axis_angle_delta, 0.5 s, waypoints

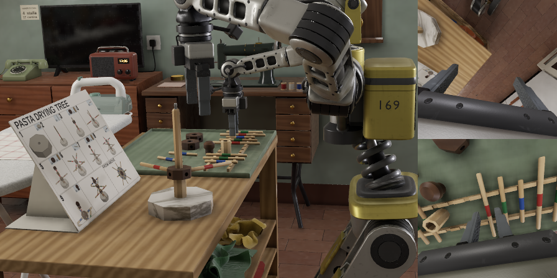R 408 -564 860, 0 0 -100, -2 -100 0, 29. L 300 345 1135, 0 0 -100, -42 91 0, 110. Base. Camera -19 1634 1391, 22 -95 -24, -98 -22 -4

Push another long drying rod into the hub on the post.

right position: 0.1 0.0 -3.6; rotation: -0.11 -0.67 -0.74 0.2
left rotation: 0.48 0.40 -0.78 0.4
base: 0.0 0.0 0.0
